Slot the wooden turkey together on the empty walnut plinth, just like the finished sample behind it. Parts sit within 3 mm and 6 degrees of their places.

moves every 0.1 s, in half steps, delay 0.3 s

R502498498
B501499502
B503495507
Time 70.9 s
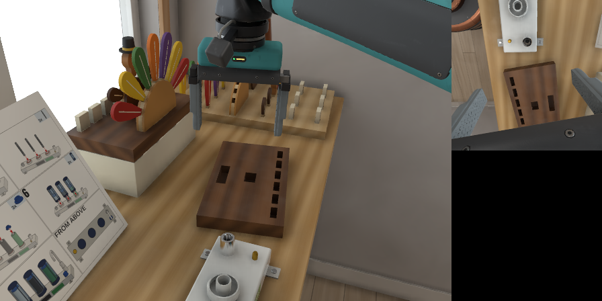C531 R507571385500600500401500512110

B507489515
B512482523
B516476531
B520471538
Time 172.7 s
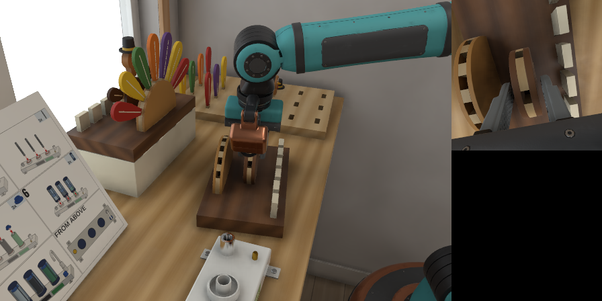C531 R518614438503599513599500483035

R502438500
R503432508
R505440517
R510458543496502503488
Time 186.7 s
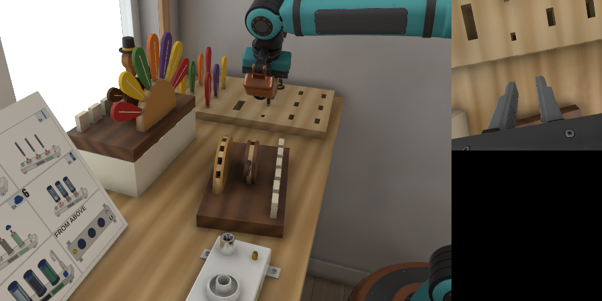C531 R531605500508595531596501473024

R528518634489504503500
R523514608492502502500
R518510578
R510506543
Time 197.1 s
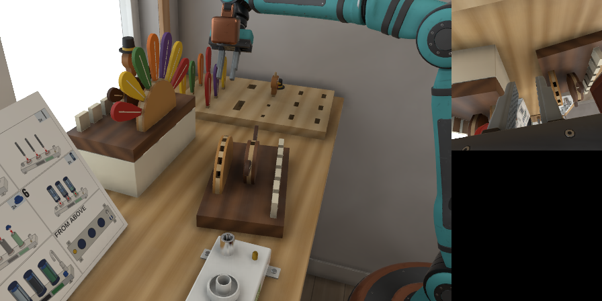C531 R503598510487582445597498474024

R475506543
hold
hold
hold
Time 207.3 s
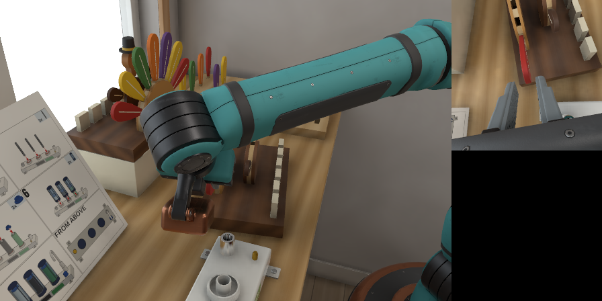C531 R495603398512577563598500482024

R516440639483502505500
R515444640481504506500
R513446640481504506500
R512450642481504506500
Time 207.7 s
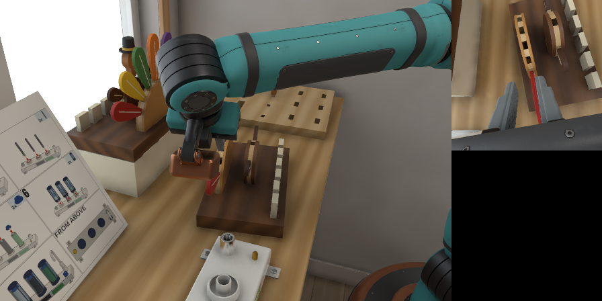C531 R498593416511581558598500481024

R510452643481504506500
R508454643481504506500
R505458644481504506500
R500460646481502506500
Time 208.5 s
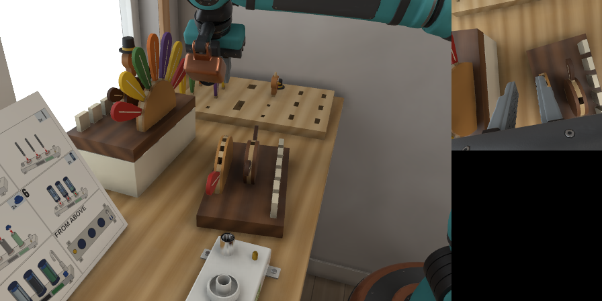C531 R500578461508592538597501477024

R477488646483504504500
R471496646481504505500
R463504644481504505500
R455514642481504505500
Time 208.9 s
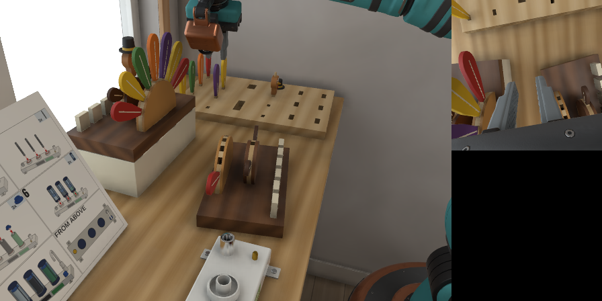C531 R498574484506596527597501475024

R448526637481504505500
R443538628480504504500
R437554620482504503500
R432568610482504503500
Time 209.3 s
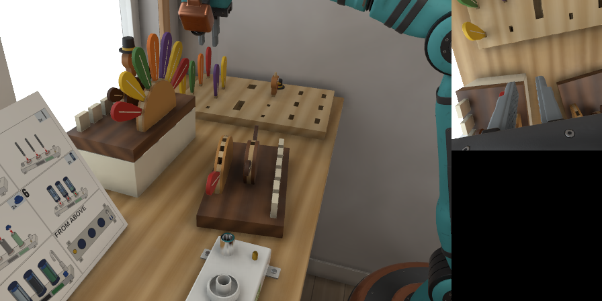C531 R492574507504599516596501473024

R435582595487504504500
R441592574489502504500
R453590550
R471574528
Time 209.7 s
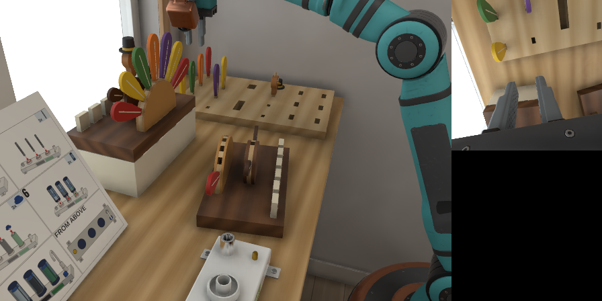C531 R481584529502600504596499471024

R485548513
R497524503
hold
hold
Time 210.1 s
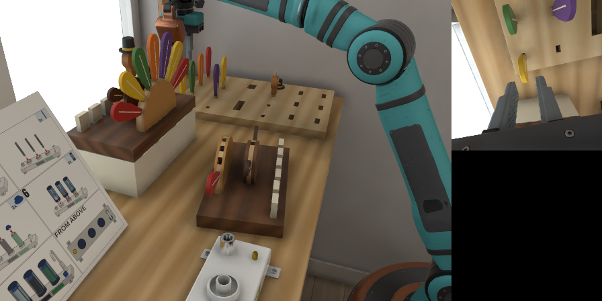C531 R474596538501600500595499470024

hold
hold
hold
hold
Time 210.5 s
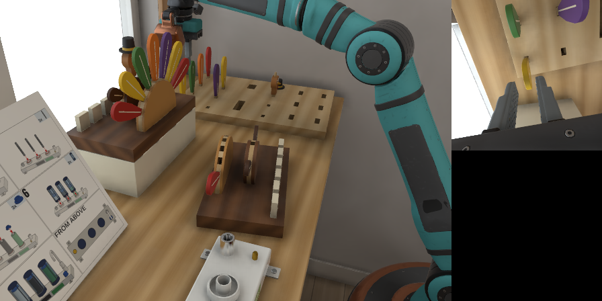C531 R473600539501600500595500470024

R500496494
hold
hold
R501498496
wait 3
R501506497
R501516497
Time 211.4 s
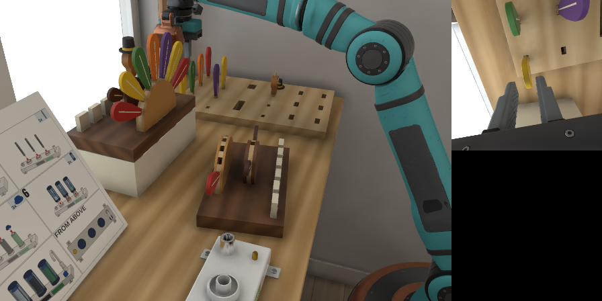C531 R473600538501600500595500470024

R501536497
R501548497
R501548497
R503538497498500501500
R503522497
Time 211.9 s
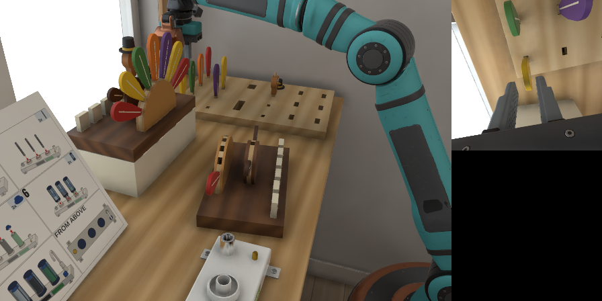C531 R473602538501600500595500470024

hold
hold
R501498497501500502476
hold
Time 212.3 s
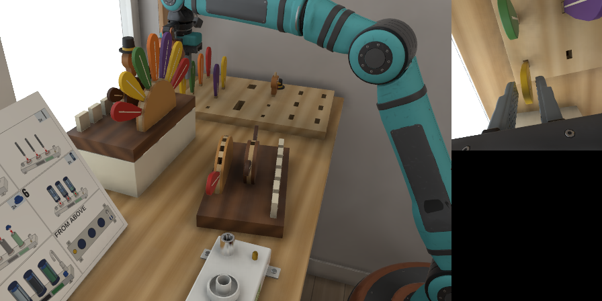C531 R473609538501600499595499470024

hold
R501496497
R501494497
R501482497
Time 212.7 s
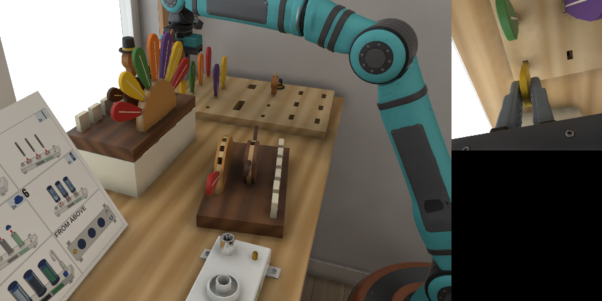C531 R473610538500600499595500470007

R501466497
R505434496502500499500
R512408492
R531388480506500498500
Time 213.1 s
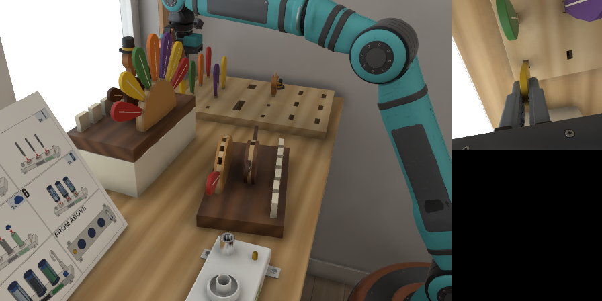C531 R473609538500600499595500470007

R552380465510498497500
R570386442516498497500
R579396423522496495500
R576414401524496495500
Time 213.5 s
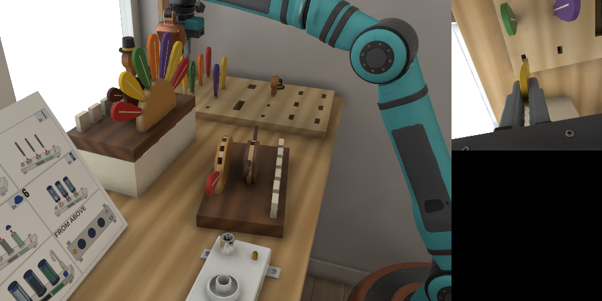C531 R475596537500600501595500470007

R569430385525496494500
R558446372526496495500
R546458364524496495500
R534468357524496495500
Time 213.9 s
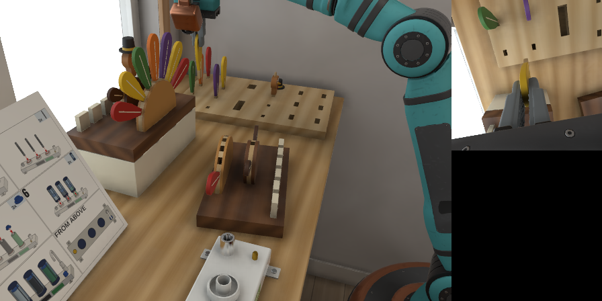C531 R487580525502599512596501472007

R526476354523496494500
R518484352523496494500
R512490350523496494500
R507496350521496494500
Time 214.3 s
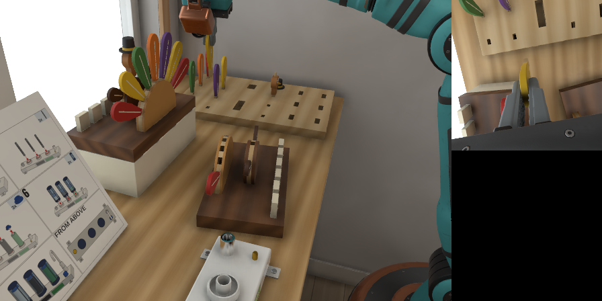C531 R494573501505596527597502474007

R504500351521496495500
R501506352521496495500
R498510353521496495500
R496514351521496495500
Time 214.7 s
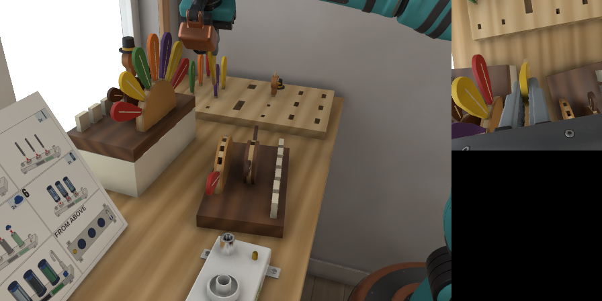C531 R496572480507592538597502477007

R495518351521496493500
R496522353523498493500
R495526354523498493500
R499530355523498493500
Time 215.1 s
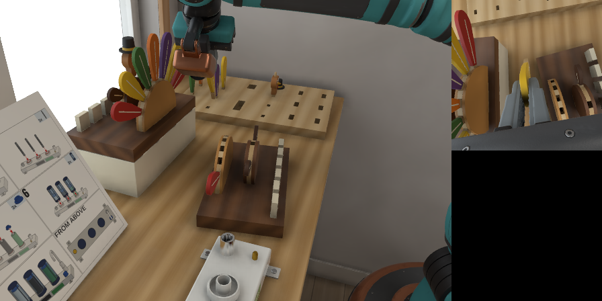C531 R495574456509586549598502479007

R503534356521496494500
R508540360519496494500
R512546365515498495500
R517546383511500496500
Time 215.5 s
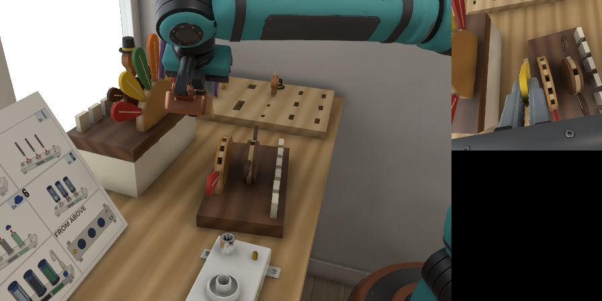C531 R494579433511579561598501481007

R520546409
R519538448504500499500
R516530479
R512518498
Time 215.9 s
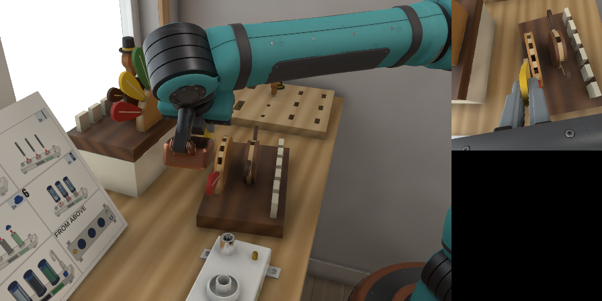C531 R495586412513573568598500482007

hold
hold
hold
hold
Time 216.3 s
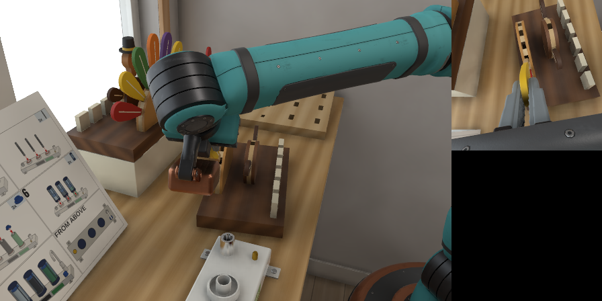C531 R497591408513572569598500482007

hold
hold
R503498506
hold
R503498506
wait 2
R503498504
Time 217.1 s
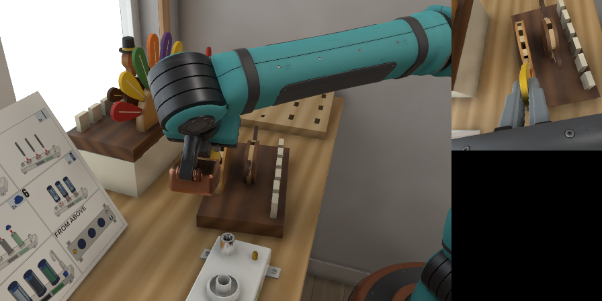C531 R498591408513572568598500482007

R503500506498500500500
R503502508
R504506509
R504506511
R506508511
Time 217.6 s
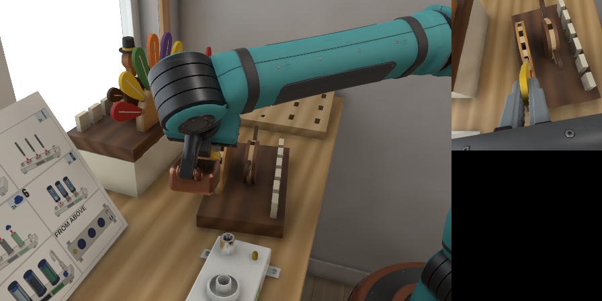C531 R498592409513572568598500482007

R506506511
R506508511
R504508511
R504508511
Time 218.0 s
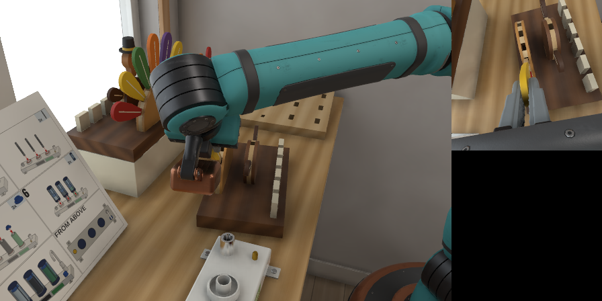C531 R498593410513572568598500482007

R504508511
R504508511
R504508511
R504508511
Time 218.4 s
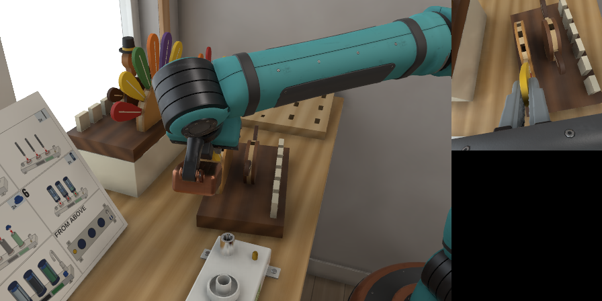C531 R498595412513572568598500482007

R504508511
R504508511
R504506509
R503504508
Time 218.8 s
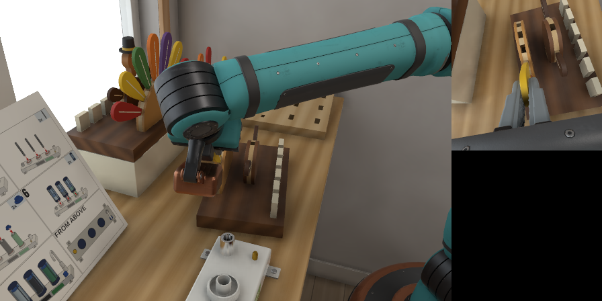C531 R499596413513572568598500482007

hold
hold
hold
R502498502500500500513
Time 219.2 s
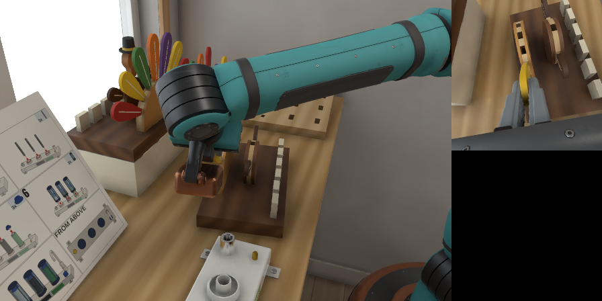C531 R499598415513572568598500482007

hold
hold
hold
R502494498
R500486490
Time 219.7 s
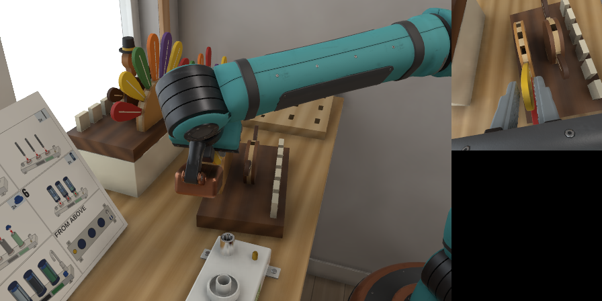C531 R499598415513572568598499482020

R500474478
R497458462
R496448458
R497448470
R502456498498500500504
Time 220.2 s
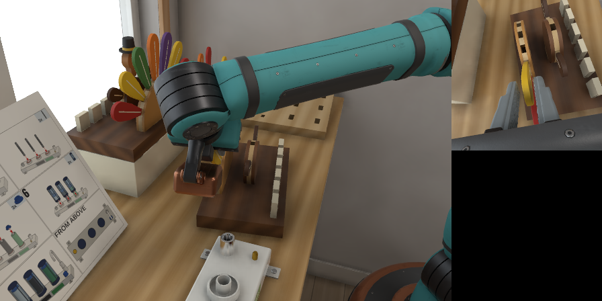C531 R498596413513572568598500482020

R509464537
R516470574494500501500
R520476606491502504500
R520482629485502505500
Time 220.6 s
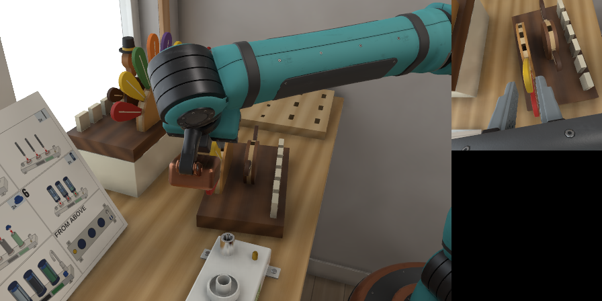C531 R498589409513573568598499482024

R518488639481502506500
R517494641479502506500
R515500642477504508500
R516502642477504509500
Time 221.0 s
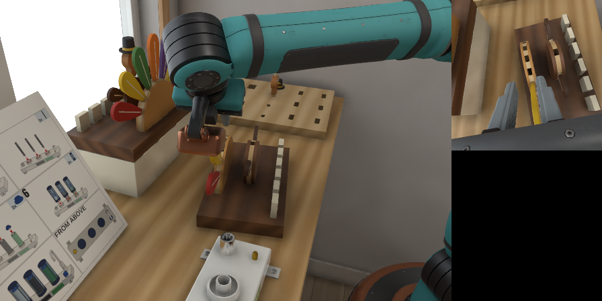C531 R500585425512576563598500481024

R512504642477504509500
R512506643477504507500
R508508643477504507500
R507510642477504507500
